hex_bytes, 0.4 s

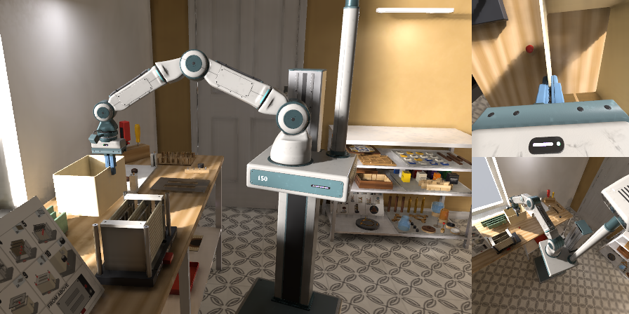R -451 446 1286, 1 100 0, -99 1 12, 3. Base. Camera 623, 0 29 96, 100 -1 0

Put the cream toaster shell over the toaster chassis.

A705DB3F68008127F3FFF800800800
